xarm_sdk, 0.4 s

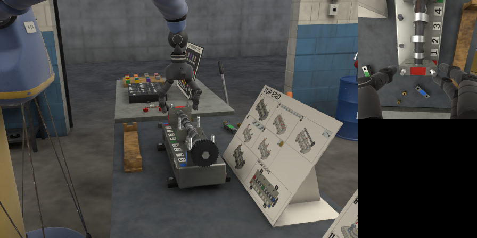R 699 -110 157, 1 1 -100, -100 -2 -1, 96, tips 0 -62 177, 15 63 178, -15 50 178. Base. Camera 561 -1335 513, 10 94 -31, 99 -11 -2
arm.set_servo_cartesian([699.0, -109.6, 157.2, -179.5, 0.3, -88.7])
arm.set_gripper_position(536)
arm.move_thumb(0.0, -62.0, 176.7)
arm.move_index(15.2, 63.1, 178.0)
arm.move_middle(-15.2, 49.9, 177.9)
base.move(0.0, 0.0, 0.0)

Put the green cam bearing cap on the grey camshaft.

arm.set_servo_cartesian([699.4, -109.4, 166.9, -179.5, 0.3, -88.7])
arm.set_gripper_position(585)
arm.move_thumb(0.0, -64.0, 176.7)
arm.move_index(15.2, 62.4, 177.9)
arm.move_middle(-15.2, 63.7, 177.8)
